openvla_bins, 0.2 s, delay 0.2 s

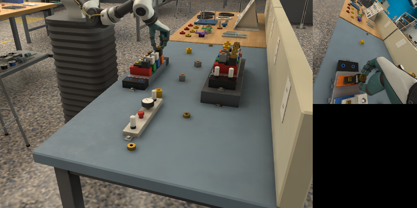R 10 -278 1336, 1 89 46, 74 -31 60, 27, tips 15 25 124, 24 69 125, 7 67 126, -10 40 66, -21 39 60. Base. Camera 479, -1 -89 -46

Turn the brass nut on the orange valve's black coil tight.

128 128 128 128 128 128 13 129 131 127 127 126 127 127 126 127 128 129 127 128 128 127 128 128 128
